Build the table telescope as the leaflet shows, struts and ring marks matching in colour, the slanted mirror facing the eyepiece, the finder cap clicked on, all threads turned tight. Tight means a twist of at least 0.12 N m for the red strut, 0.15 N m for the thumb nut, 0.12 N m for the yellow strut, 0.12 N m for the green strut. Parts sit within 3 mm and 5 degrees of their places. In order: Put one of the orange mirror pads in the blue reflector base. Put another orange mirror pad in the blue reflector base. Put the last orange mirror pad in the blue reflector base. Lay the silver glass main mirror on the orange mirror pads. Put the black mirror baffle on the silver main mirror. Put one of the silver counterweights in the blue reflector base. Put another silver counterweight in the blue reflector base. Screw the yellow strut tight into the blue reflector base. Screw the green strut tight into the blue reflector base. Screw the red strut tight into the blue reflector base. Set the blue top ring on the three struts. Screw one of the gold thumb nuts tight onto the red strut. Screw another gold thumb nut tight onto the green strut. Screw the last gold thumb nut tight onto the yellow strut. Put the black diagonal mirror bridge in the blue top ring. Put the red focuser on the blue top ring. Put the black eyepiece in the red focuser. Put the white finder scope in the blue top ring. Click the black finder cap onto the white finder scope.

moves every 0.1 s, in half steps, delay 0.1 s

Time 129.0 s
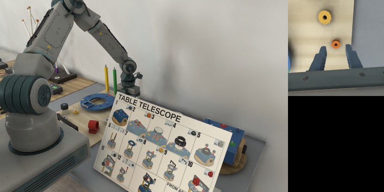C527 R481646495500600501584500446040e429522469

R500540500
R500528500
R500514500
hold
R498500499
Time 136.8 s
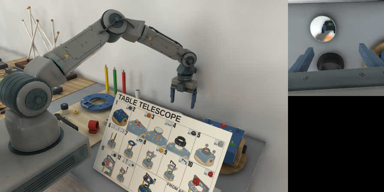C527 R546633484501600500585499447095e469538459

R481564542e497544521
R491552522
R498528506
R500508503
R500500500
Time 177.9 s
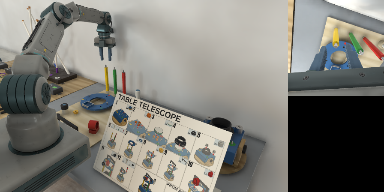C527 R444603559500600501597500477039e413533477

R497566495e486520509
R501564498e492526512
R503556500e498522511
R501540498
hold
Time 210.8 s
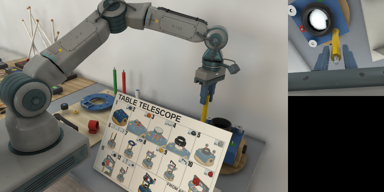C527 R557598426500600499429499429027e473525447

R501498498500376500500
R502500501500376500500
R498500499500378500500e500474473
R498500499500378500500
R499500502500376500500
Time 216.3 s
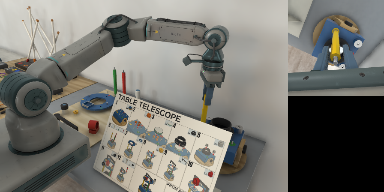C527 R558598426500600500490500599027e475540455

R498500499500380500500e496476489
R498498499502380501500
R498500499500380500500e498476487
R498500499500380500500
R499500502500380500500
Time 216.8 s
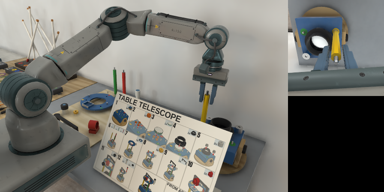C527 R557598425500600500407500536027e474533452

R500498500500380500500e499474483
R501498498500380500500
R500500500500380500500
R500500500500380500500e499472477
R500500500499380502500
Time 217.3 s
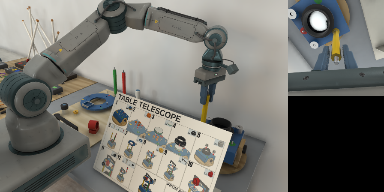C527 R557598425501600499425500434027e473526447

R500500500499380502500
R500500500502380501500e501474474
R498500499502380501500
R500500500500388500500
R500498500500428500500
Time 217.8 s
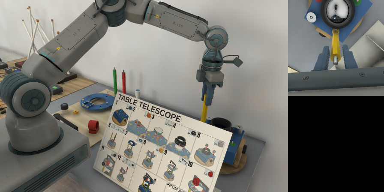C527 R557598425501600500524500403027e473519441

R500498500
R500500503500496500500
hold
R500500500500500500481
hold
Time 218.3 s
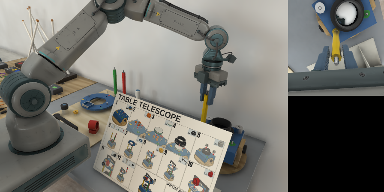C527 R558598426501600500553499415027e473517438

hold
hold
R500500500500508500500
R500500500500548500500e500512516
R500500500500590500500
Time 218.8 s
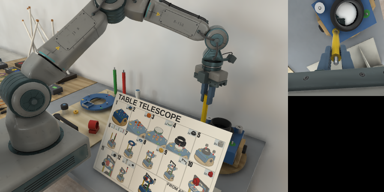C527 R558598426501600500551500414018e473517438

R500500500498612499500
R500500500498610499500e499528528
R500500500498584499500
R500500500498556499500
R500500500498542499500
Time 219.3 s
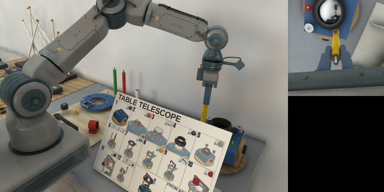C527 R558598425500600500469500405018e473522444

R500500500500538500500
R500500500498538499500
R500500500498538499500e498512514
R500500500500538500500
R500500500500538500500
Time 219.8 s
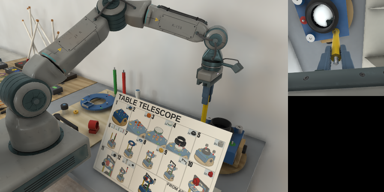C527 R557598425501600500437500422018e473525446

R500500500498538499500
R500500500498538499500
R500500500500538500500
R500500500500538500500e501514511
R500500500498536499500
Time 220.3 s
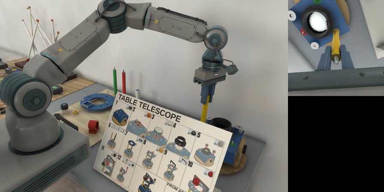C527 R557598425500600500414500449018e473527448

R500500500497536500500
R500500500500538500500
R500500500500538500500
R500500500499538502500
R500500500500538500500
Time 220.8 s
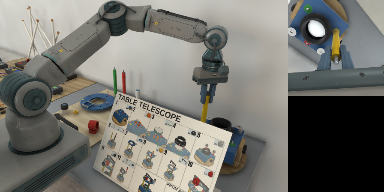C527 R557598425500600500402500480018e473529450

R500500500500538500500e501514508
R500500500499538502500
R500500500500488500500
hold
hold
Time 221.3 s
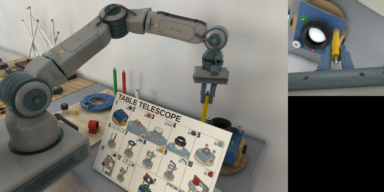C527 R557598425500600500400500503018e474531451

hold
hold
R500500500500508500500
R500500500500516500500
R500500500500514500500
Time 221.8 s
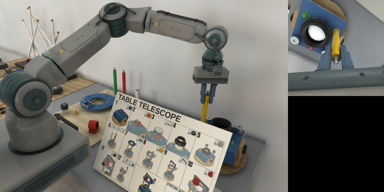C527 R557598425500600500400500499018e474531451

hold
hold
R500500500500502500518
hold
hold
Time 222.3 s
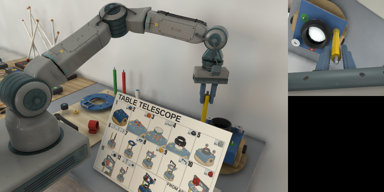C527 R557598425500600500400500504036e474531451

hold
R500494500
R500472500
R499446502
R492428509
R480426523500498500500
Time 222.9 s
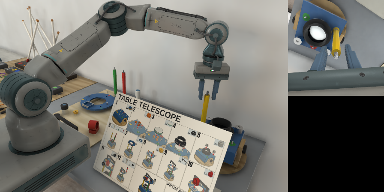C527 R557593426500600500400500504036e473529450

R459450549500484500500e453470520
R439480572500470500500e433474537
R429500587500460500500e423476542
R429504587500456500500e423476533
R430506585502454501500e425478527
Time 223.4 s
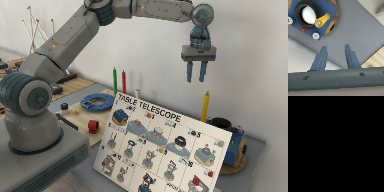C527 R546582440501600500401501486036e459521455

R430508585502454501500e428480522
R429508587500454500500e429482520
R429510587499452502500e432486517
R430510585499452502500e436488513
R432510584502454501500e440488508
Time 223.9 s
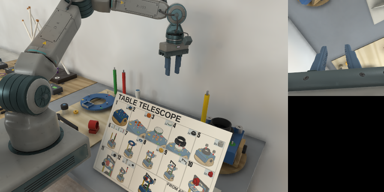C527 R527584462500600500416500446036e440516461

R429510584502454501500e442490508
R429512584500454500500e447492506
R430514585500454500500e449496506
R430514585502454501500e455500506
R430512585502454501500e459502507
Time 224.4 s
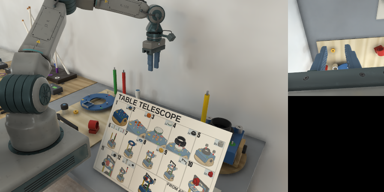C527 R509588485500600500446500416036e425513464

R430512585502454501500
R430514585500452500500
R432516584500452500500
R430516585500454500500e472516513
R430514585502454501500e475520516
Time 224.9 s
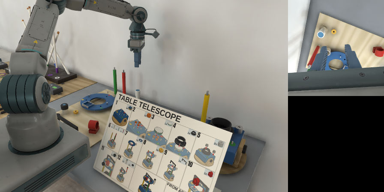C527 R490591507500600500486500401036e415514465

R430516585502454501500
R432516584502454501500
R432518584500454500500
R432520584500454500500
R436520579502458501500e490538523
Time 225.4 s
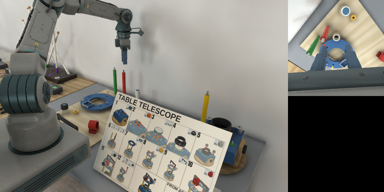C527 R472595530499600500528500404036e410520469

R441520570502466501500
R454518555500480500500
R468516539
R486510519
R495504506502500501500
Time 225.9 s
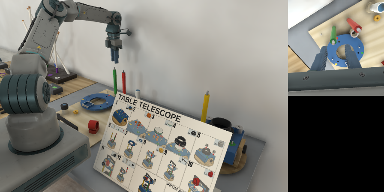C527 R458600546499600500551500414036e409529475

hold
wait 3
R501500498
hold
R501498498
hold
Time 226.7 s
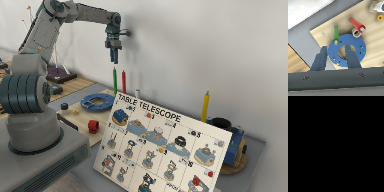C527 R457601547499600500551501414036e409530475

hold
hold
R500526500501498498500
R500550500
R500566500500498497500
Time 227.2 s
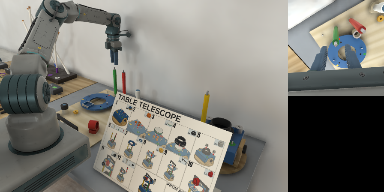C527 R457604547499600501552501414036e409530475

R500566500
R500562500
R501550498e495524512
R501530498
hold
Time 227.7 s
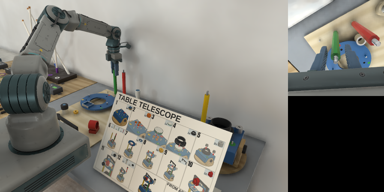C527 R458619547500600500552500415036e408536478

hold
hold
R502498501500500500473
hold
R501500498
hold
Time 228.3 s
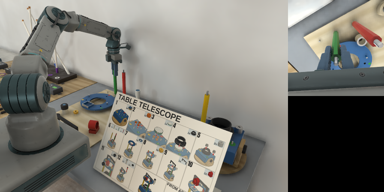C527 R457620547500600501552500415018e407537479

R498496499
R498474496
R496446489
R499426465
R506422442500498500500
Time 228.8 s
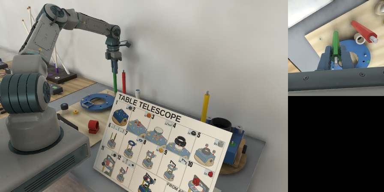C527 R457615546500600501552500415018e407533477

R518430422500494500500e483428453
R533442411500492500500e491432452
R541454405499492502500e501438453
R549462405499492502500e510442455
R552468405500492500500
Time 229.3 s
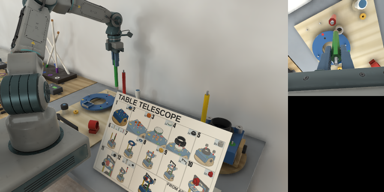C527 R463598526500600501556501417018e404515465

R555472404498492499500
R558478404498492499500
R561480404499492502500e527464463
R561482404499492502500e528470466
R562484405498494499500
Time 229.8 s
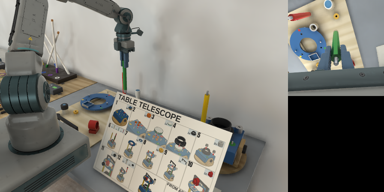C527 R478591501500600501562501422018e410502454

R564488407498494499500
R565490408500492500500
R565490408500492500500e539482473
R567492409500492500500e540488479
R568492411500492500500e546492482
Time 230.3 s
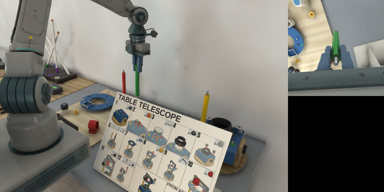C527 R494588476500600501568501426018e419496445

R571494410500492500500
R571496410498492499500
R572496412498492499500
R573498415500492500500e557508489
R575498414500492500500e560512492
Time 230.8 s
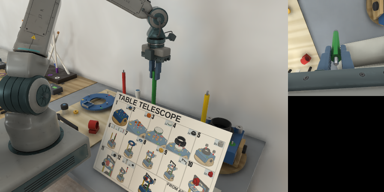C527 R513587453500600501573500432018e433495440

R576500417500492500500e565516490
R577500419498492499500e570520487
R580502418498494499500e573524484
R583502421500494500500e577528482
R586502424501492498500e579532479
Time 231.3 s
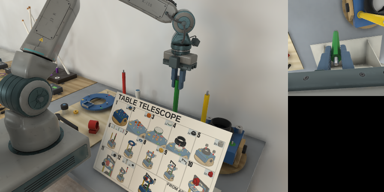C527 R533587431500600500578500437018e450499437

R588504428501492498500e581538475
R589506432500492500500e583544472
R592508437498492499500e586550466
R599508448498492499500e587560462
R602510460501492498500e588570458
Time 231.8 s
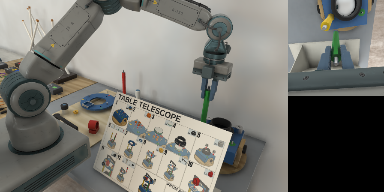C527 R557588412500600500582500443018e473510430

R601512482501494498500
R594512503
R566516516
R538518517
R515512513501498498500
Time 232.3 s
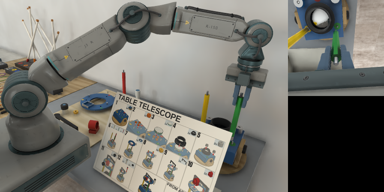C527 R580591408500600500584500446018e493530419

hold
hold
hold
hold
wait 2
R500504497
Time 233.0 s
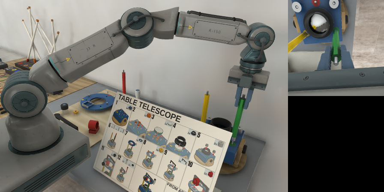C527 R582593409500600501585500447018e495532418

R500506497
R501508498
R500508500
R500508500
R499508502
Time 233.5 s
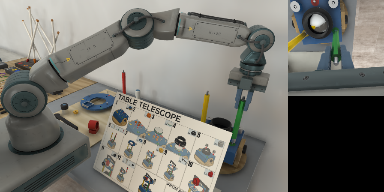C527 R583595409500600501585500447018e495533418

R499510502
R500500500
hold
hold
hold
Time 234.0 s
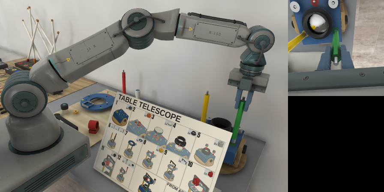C527 R583595409501600501585500447018e495533418

hold
hold
R499496502
R499492502
hold
hold
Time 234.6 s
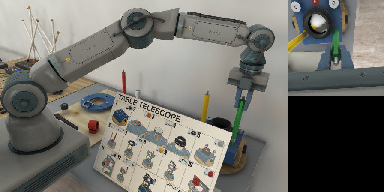C527 R582594409500600501585500447018e495533418

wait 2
R500500500
R500504500
R500508500
R499510502
R499510502
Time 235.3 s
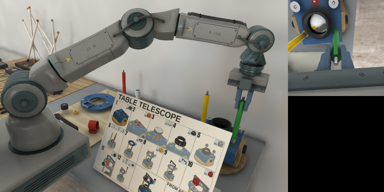C527 R583595409501600501585500447018e495533418

R500510500
R500510500
R500508497
R500500497
hold
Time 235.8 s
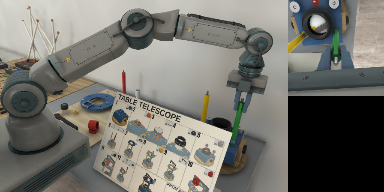C527 R582597410501600501585500447018e495533419

hold
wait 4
R500500497500508500500
R500500497500548500500
R500500497499590502500
R501500496499612502500
